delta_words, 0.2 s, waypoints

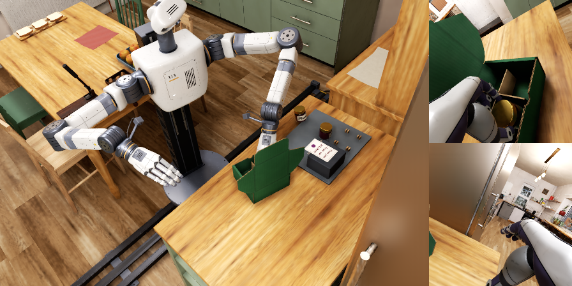R -258 936 711, 54 83 -15, 62 -51 -60, 96, tips 15 -12 123, 21 106 124, 4 106 125, -13 107 122, -28 104 102. L 64 1212 956, 0 100 0, 30 0 95, 33, tips 16 -14 124, 16 -79 126, 6 -45 63, -10 -43 56, -22 -41 51. Base. Camera 1288, -9 74 66, 99 12 0

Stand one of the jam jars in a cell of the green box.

R away 1 tipaway 0t500500500i500500500r500500500l500500500 L down 5 ccw 1 close 15t501485498i500515498m500500500r500500500l501501501 B500499500
